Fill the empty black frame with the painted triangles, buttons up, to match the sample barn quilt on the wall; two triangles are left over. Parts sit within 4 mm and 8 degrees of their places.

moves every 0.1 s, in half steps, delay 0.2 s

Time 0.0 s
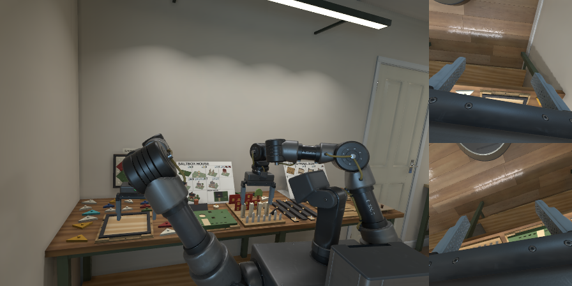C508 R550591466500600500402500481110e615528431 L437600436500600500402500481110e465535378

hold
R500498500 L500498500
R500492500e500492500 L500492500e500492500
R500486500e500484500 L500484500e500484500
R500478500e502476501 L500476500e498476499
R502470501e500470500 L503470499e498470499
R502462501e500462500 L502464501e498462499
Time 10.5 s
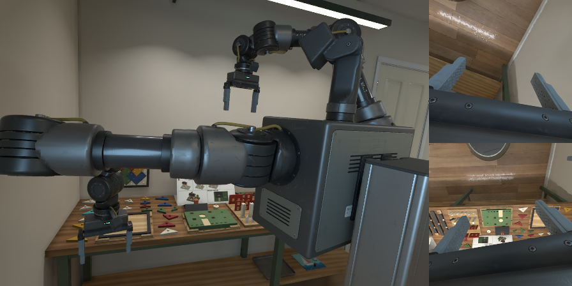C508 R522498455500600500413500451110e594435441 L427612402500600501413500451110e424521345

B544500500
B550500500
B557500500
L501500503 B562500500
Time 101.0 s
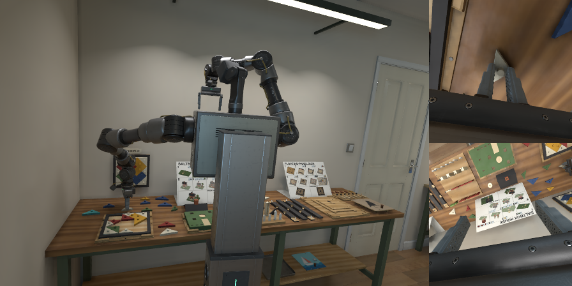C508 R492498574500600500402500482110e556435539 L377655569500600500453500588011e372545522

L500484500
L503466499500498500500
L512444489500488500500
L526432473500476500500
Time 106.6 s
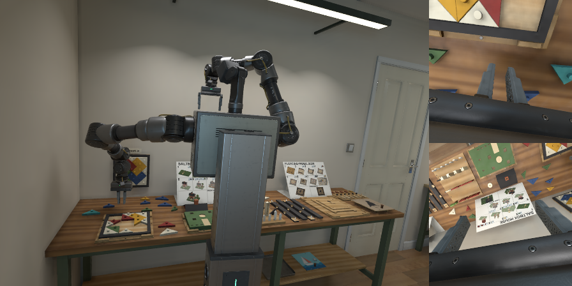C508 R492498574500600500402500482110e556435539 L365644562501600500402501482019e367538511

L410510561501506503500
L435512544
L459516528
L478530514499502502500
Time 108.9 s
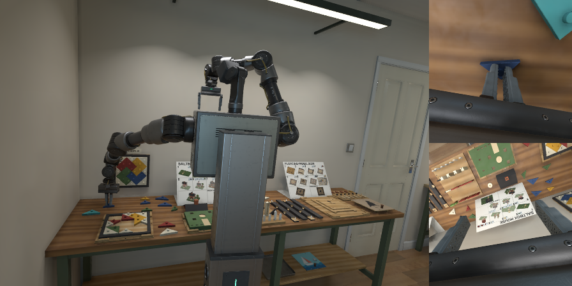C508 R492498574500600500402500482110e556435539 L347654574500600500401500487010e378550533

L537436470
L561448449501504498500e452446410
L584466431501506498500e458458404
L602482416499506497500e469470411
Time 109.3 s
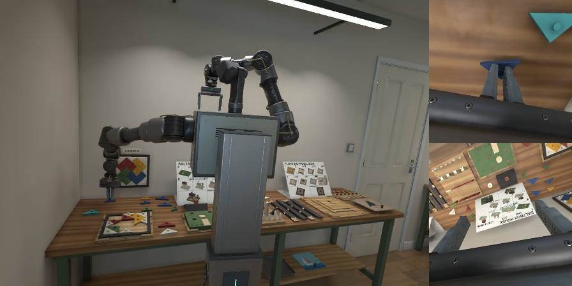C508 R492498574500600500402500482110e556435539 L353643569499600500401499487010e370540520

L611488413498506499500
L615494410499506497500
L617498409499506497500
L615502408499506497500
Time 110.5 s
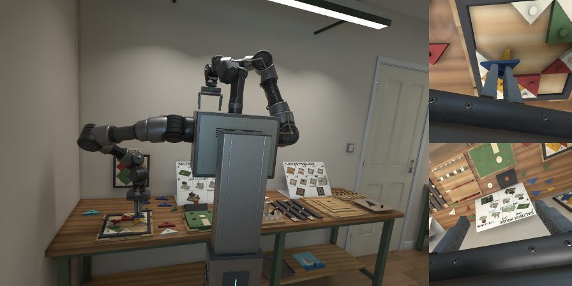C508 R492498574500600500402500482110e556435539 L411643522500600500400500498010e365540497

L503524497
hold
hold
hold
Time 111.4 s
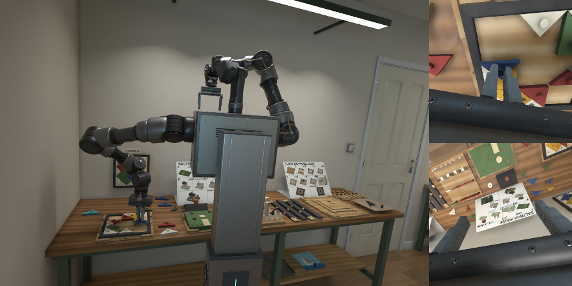C508 R492498574500600500402500482110e556435539 L413648521500600500400500499010e365543498

L501512503500498500500
L501512504
L500510506
L500508506
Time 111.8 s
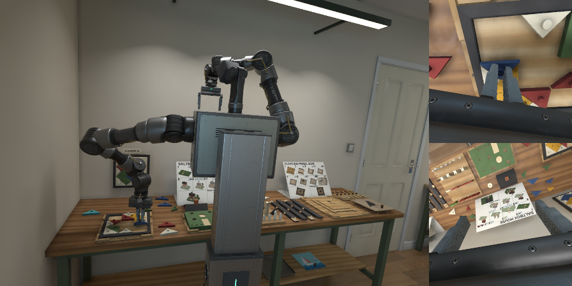C508 R492498574500600500402500482110e556435539 L413650521500600500400500498010e366544499

L501506504
L501504503
hold
hold
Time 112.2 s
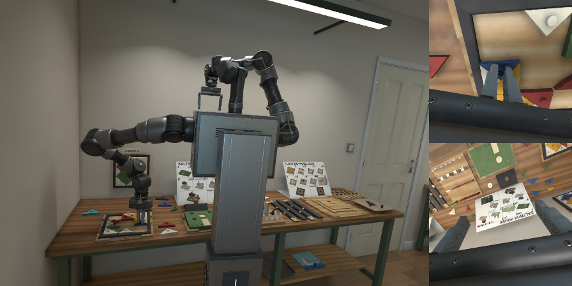C508 R492498574500600500402500482110e556435539 L413652522500600500400500498010e366545500

L500500500500500500510
L500500500500500500509
hold
hold
hold
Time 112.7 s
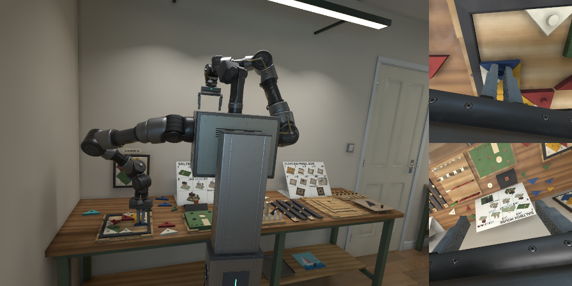C508 R492498574500600500402500482110e556435539 L413652522500600500400500498020e366545500

L500488500
L500472500
L506464508
L514468522500502500500
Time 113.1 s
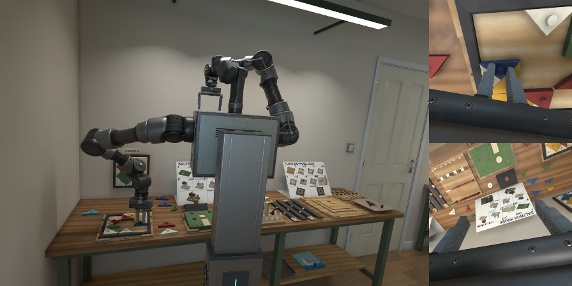C508 R492498574500600500402500482110e556435539 L413649522500600500400500498019e366544500

L529478546
L543484573
L558488598500502500500
L566490611
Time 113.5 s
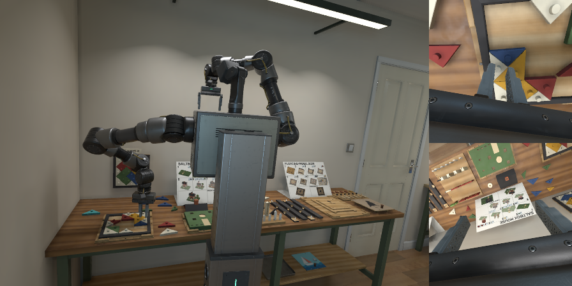C508 R492498574500600500402500482110e556435539 L418644530500600500400500499019e368545508

L571494617499504502500e559518638
L573496617
L571502617500504500500
L573506617
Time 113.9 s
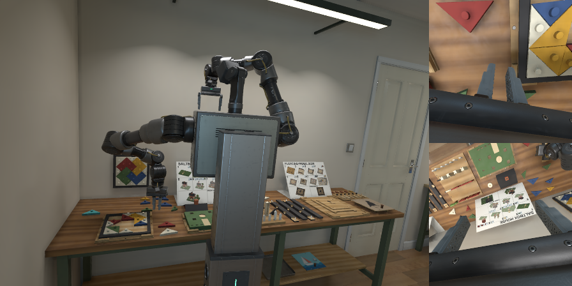C508 R492498574500600500402500482110e556435538 L433643555500600500400500501019e379549534

L567510609500502500500
L561510596500502500500
L544512572
L529514546
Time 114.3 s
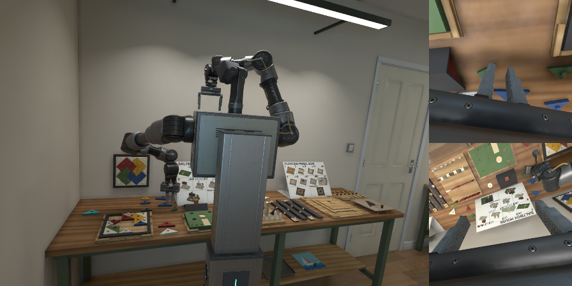C508 R492498574500600500402500482110e556435538 L444645574500600500400500503019e393552552

L515524524502502501500
L504540508e515518505
L499546502
L498538499
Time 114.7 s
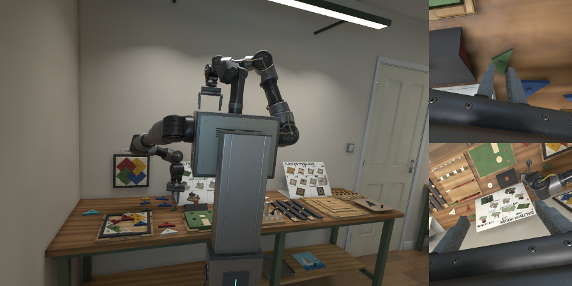C508 R492498574500600500402500482110e556435538 L448650580500600500400500504019e399555556

L500524500
hold
hold
hold
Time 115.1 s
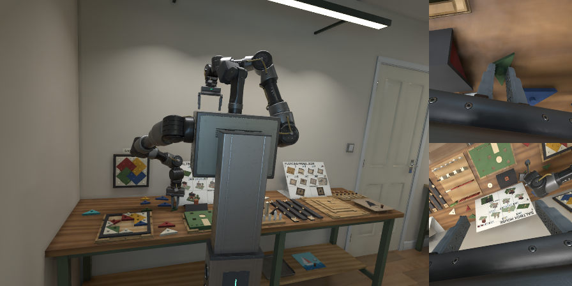C508 R492498574500600500402500482110e556435538 L448655580500600500400500504019e400558555

L501500498500500500481
hold
hold
hold
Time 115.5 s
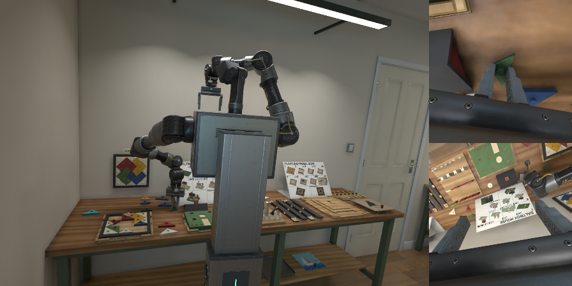C508 R492498574500600500402500482110e556435538 L448655580500600500400500504011e400558555

L500496500
L500482500
L499462497
L492442487500498500500
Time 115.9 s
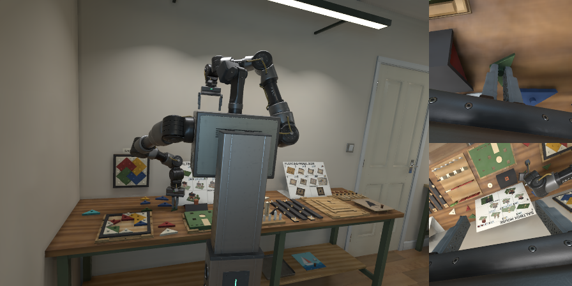C508 R492498574500600500402500482110e556435538 L448654580500600500400500504010e400557555

L480434470500494500500
L462448445498490499500
L446468423498488499500
L433482404498486499500e427480423
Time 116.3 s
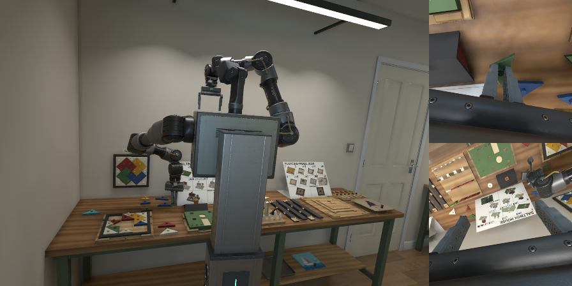C508 R492498574500600500402500482110e556435538 L445643575500600501400500501010e393551552

L427488396500484500500e427480410
L425492390500482500500
L426496389500482500500
L425498390500484500500
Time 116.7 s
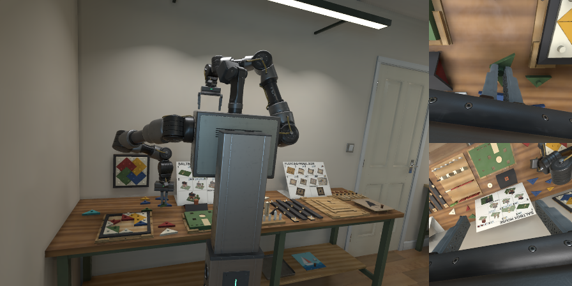C508 R492498574500600500402500482110e556435539 L431640555500600500401500490010e378547535

L425500390498484499500
L425502390498482499500
L425504390500482500500
L425508390500482500500
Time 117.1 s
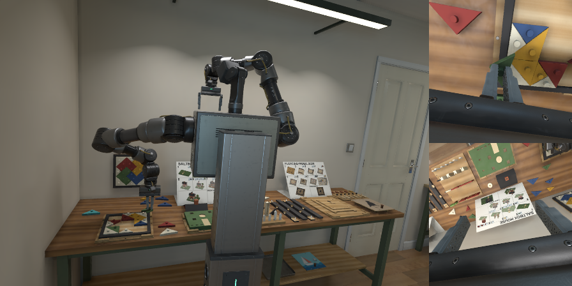C508 R492498574500600500402500482110e556435539 L416640534500600500402500478010e367543509

L427508396500484500500
L434508406500486500500
L446508423502488501500
L463514446500492500500
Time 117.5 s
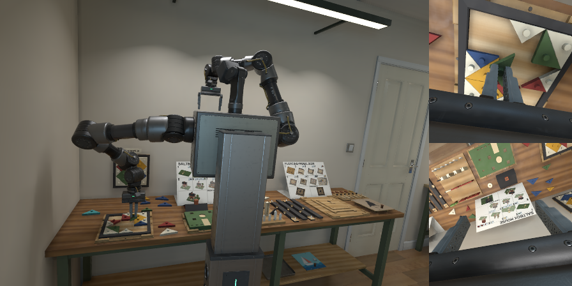C508 R492498574500600500402500482110e556435539 L402642513500600500405500468010e363532483

L477518467500494500500
L490524486
L497524497
L502516501
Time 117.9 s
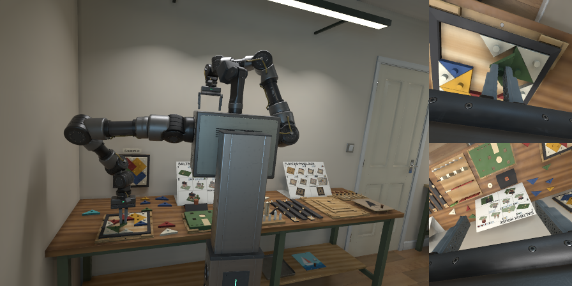C508 R492498574500600500402500482110e556435539 L396645505500600500407500463010e364529477

hold
hold
hold
hold
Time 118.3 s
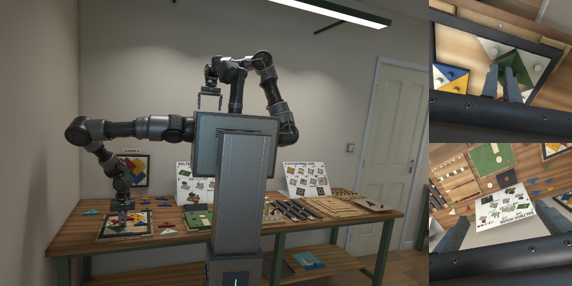C508 R492498574500600500402500482110e556435539 L396647505500600500407500463010e364530478

L500500500
L500504500
L501508498
L501512498
L501512498
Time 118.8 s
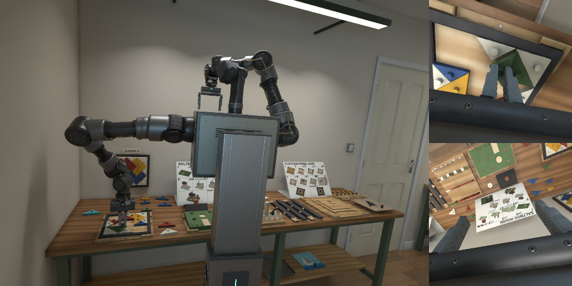C508 R492498574500600500402500482110e556435539 L397648505500600500407500463010e364530478

L501512498
L501510496
L500508494
L500508494
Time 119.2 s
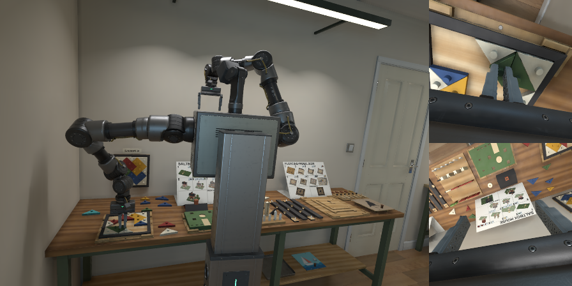C508 R492498574500600500402500482110e556435539 L397650505500600500407500463010e364532479

hold
L501504498
hold
hold
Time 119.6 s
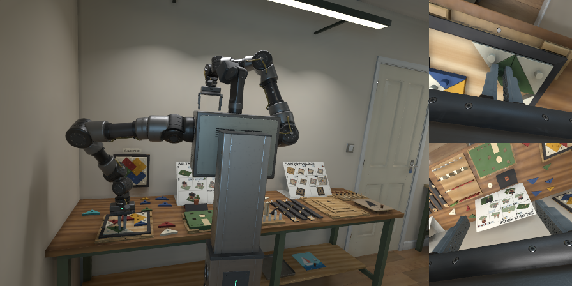C508 R492498574500600500402500482110e556435539 L396652504500600500407500463010e364532479

L500500500
hold
R500500500500500500460 L500500500500500500510
R500500500500500500460 L500500500500500500509
R500500500500500500460
hold
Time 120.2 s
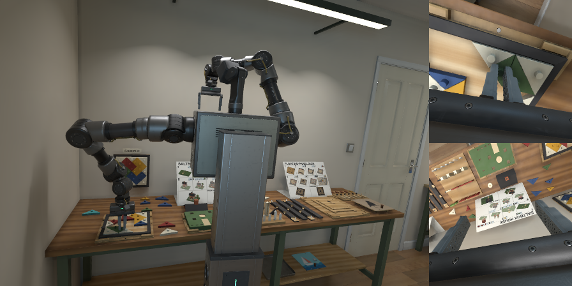C508 R492498574500600500402500482110e556435539 L396652504500600500407500464017e364532479

R502500501500500500460
R502500501500500500460
R502500501500500500460
R501500498500500500463
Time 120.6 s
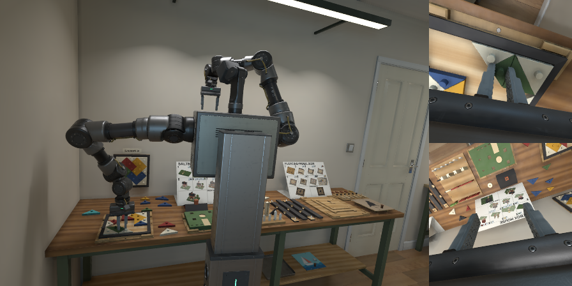C508 R492498574500600500402500482056e556435539 L396652504500600500407500463019e364532479

hold
hold
R504500501500502500500 L500496500
R512506508500508500500 L500482500
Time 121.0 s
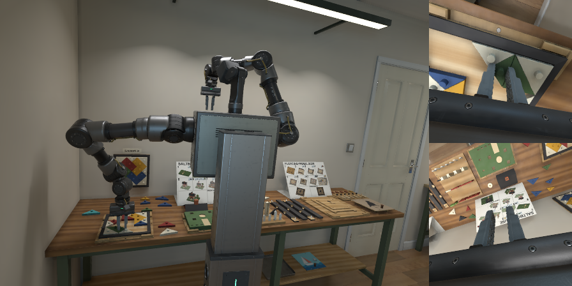C508 R492498574500600500402500482019e556435538 L396652504500600500407500463019e364532479

R524518516500520500500 L501466503
R545556530500534500500 L504446514500502500500
R563594544500548500500 L508430532500506500500
R580618556500560500500 L516412560500514500500
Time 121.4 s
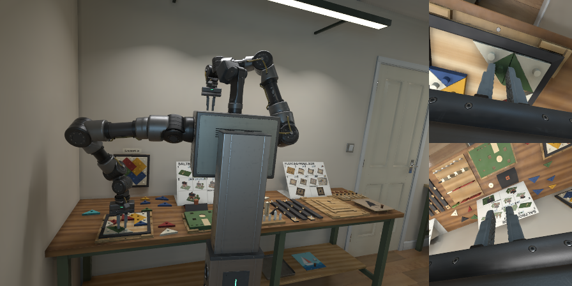C508 R496503577500600500400500495019e560436543 L396646505500600500407501464019e364529477

R588622563500566500500 L521400587500520500500
R592622565500570500500 L523388609499526502500
R587618561500570500500 L521386615497528501500
R572598549502560501500 L516402598497524501500e497506585
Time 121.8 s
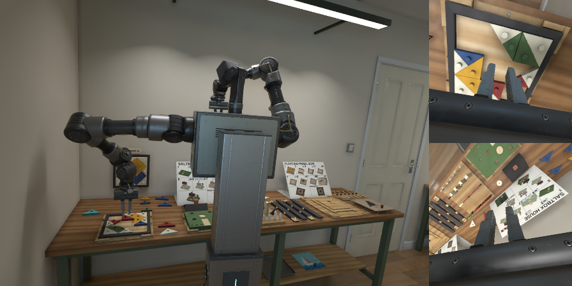C508 R510523587500600500405500531019e573443564 L399630517501600501404501473019e363527480

R555576537502546501500 L512424578499518502500e500496576
R545560530502536501500 L513438563499516502500e502490570
R547560529500536500500 L514442564500516500500e503476573
R563582540500548500500 L518448584500520500500e509464594
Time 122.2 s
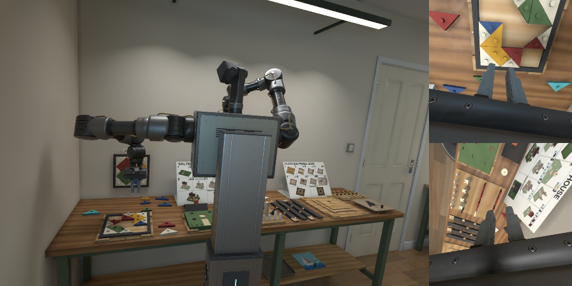C508 R524543597500600500425500566019e582451576 L403610536500600500401500489019e363527494

R580606556500562500500e528534535 L523456607500524500500e518452611
R590622566500570500500e557582563 L524472609497526501500e524452609
R592622567500572500500e578616577 L521486596500522500500e528456594
R591622562500572500500e590638579 L512496565500516500500e521470562
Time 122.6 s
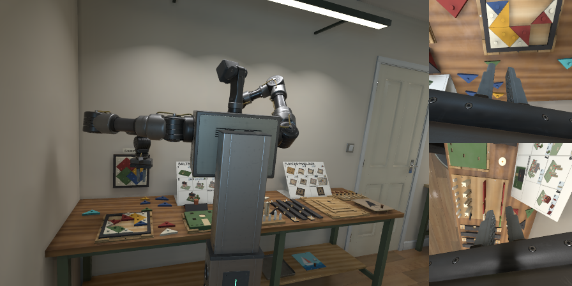C508 R536559605500600500450500587019e590461585 L406602552500600500400500502019e366519514

R591620562502572501500e576622555 L508500539500510500500e514480539
R590620558502572501500e575624542 L503500516
R588620559502574501500e570622530
R589622562501572498500
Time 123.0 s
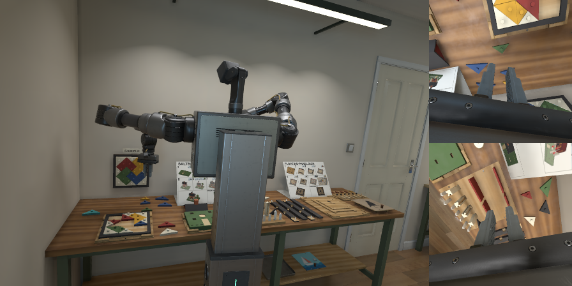C508 R554583618500600499497501600019e606486598 L409601564500600499401500512019e369514523

R590624564501572498500
R590622566502570501500
R588620563502570501500e542608501
R588620563502570501500e528612499
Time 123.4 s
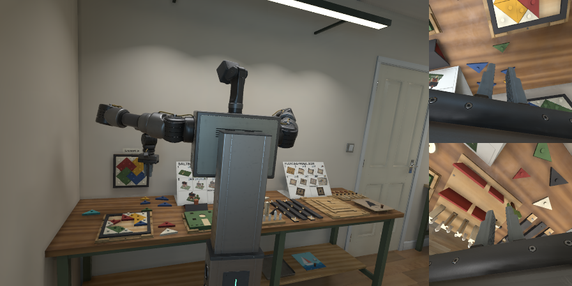C508 R571607629500600499545501589019e615508601 L409601564500600500401500512019e369514523

R590620564503574499500e511610499
R590610566503572499500e494594498
R586594565502570501500
R576578557502562501500
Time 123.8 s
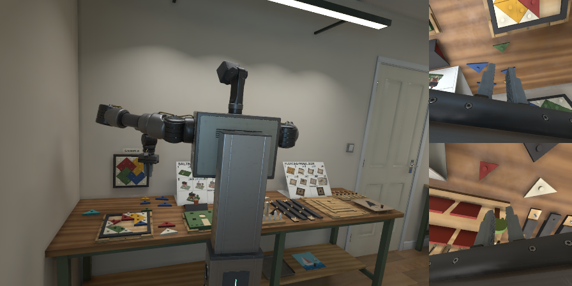C508 R589631641500600499582500558019e618528601 L409601564500600500401500512019e369514523

R564562549504554501500
R545544536504538501500
R526530523502524501500
R508516513
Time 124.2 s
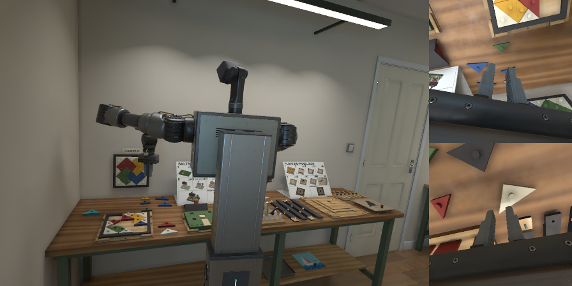C508 R604646651500600499598500521019e612543601 L409601564500600500401500512019e369514523

R503506505
hold
L501500498
hold
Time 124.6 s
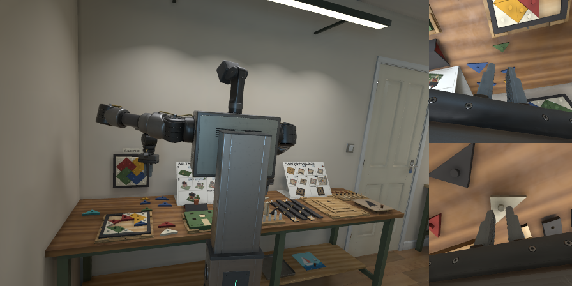C508 R606649653500600500599500514019e609546601 L408601564500600500401500512019e369514523

hold
R499508502
R499516502
R500524500
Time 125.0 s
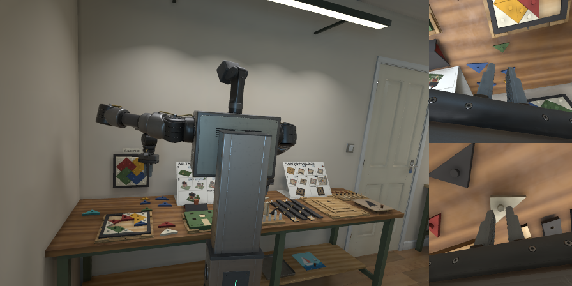C508 R606649654500600500599500514019e609546601 L409601564500600500401500512019e369514523

R500524500
R500522500
R500516500
hold
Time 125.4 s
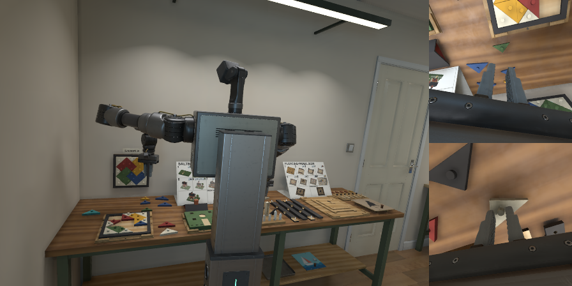C508 R606654654500600500599500514019e605550600 L409601564500600500401500512019e369514523

hold
R500500500
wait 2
R500500500500500500481
hold
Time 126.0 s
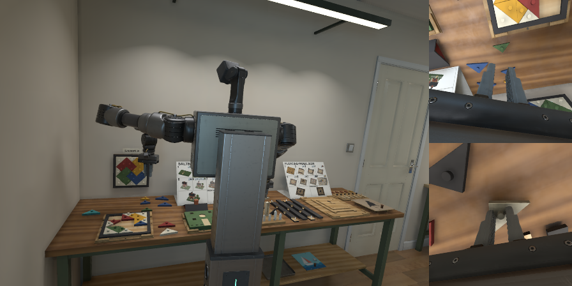C508 R606655654500600500599500514019e604552600 L409601564500600500401500512019e369514523

hold
hold
R500490500 L506480502e503480503
R500474500 L513442504e509442505
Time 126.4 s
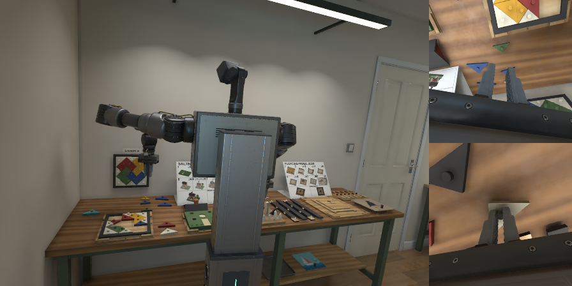C508 R606655654500600500599500514010e604552600 L409601564500600500401500512019e369514523

R495454496 L530400512e521402513
R484438484 L549372518e537374521
R458420473 L566364524e549374529
R430406464 L575374527e557380530
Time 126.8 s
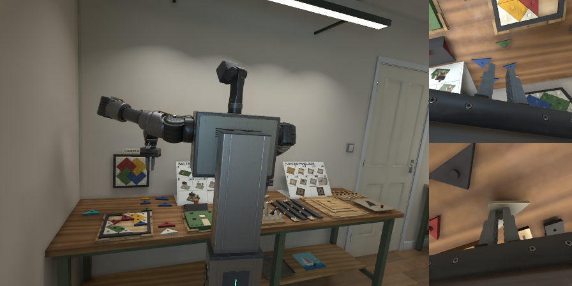C508 R605647653500600500599500514010e611544601 L414585566500600500401500512019e373498525

R403394455 L575394529e563396532
R384384450 L565414526e559416526
R376376442 L550434521
R381376428 L532452513
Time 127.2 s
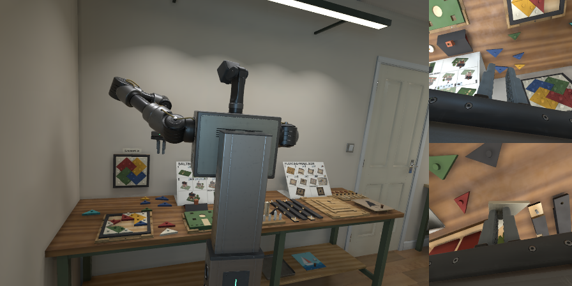C508 R588628645500600501599500514010e619528601 L428563572500600500401500512019e385477531

R401384418e486416504 L517470506
R427402414e490414499 L506486500
R456430424e493428496
R477468444e495460496
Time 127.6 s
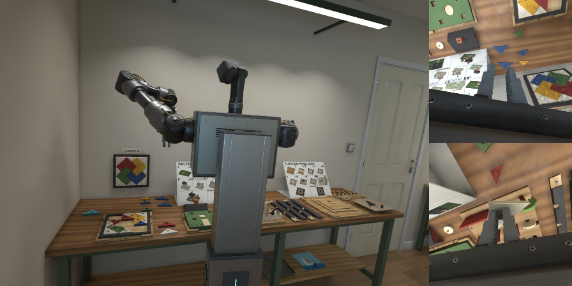C508 R569605631500600501599500514010e617513601 L432557573500600500401500512019e388472532

R492494468e496482499
L503500503
hold
R500500500
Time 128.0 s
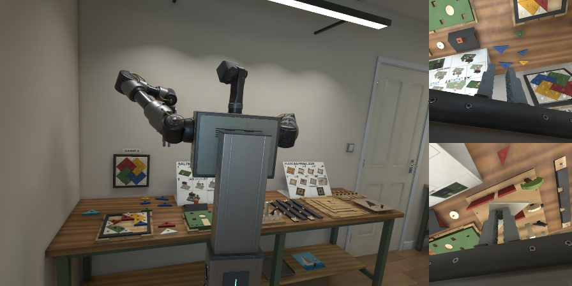C508 R566601623500600500599500514010e617507601 L432556573500600500401500512019e388473532

hold
hold
hold
B497500503
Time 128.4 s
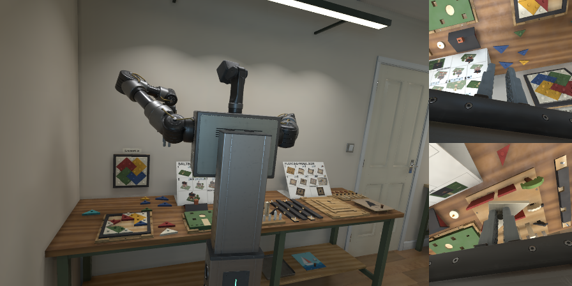C508 R566601623500600500599500514010e617507601 L432557573500600500401500512019e388473532

B489500511
B476500523
R498496493 L497496489 B464499537
B453498549
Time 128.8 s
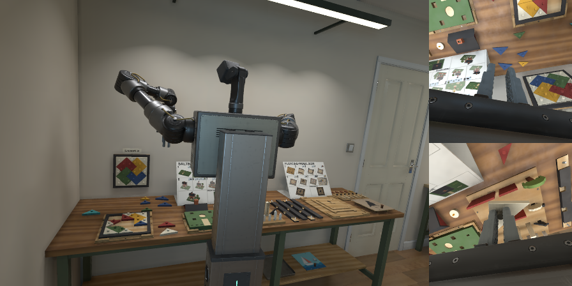C508 R563602621500600499599501517010e614507598 L431557568500600499400500509019e388473524

R496492488503500499500 B444497557
L499498491 B438496560
B434496564
B434496563
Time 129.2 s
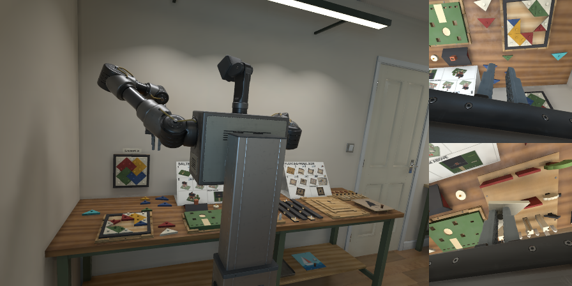C508 R546601602500600500595500532010e600507589 L424557529500600500400500494019e389473480

B436496561
B441496557
R500500500 B448497549
B457498539
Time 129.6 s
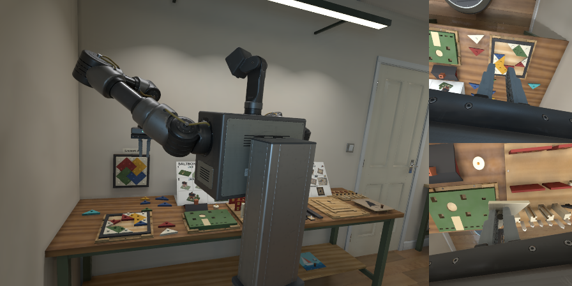C508 R532601578500600500588500548010e587507576 L425556484500600500403500476019e398473430

B468499528
R502504507 L501502511 B482499516
R504504508 L500502513 B495499508
B508499511
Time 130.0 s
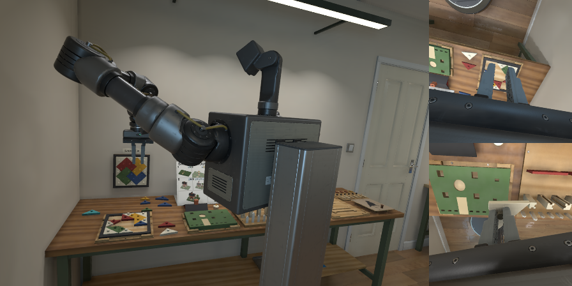C508 R527601564500600501583500556010e581507567 L429556461500600500405500467019e407473405

B519500525
R492502504 L493502502 B530500542
B538501555
R491500497 L491504495 B546502566
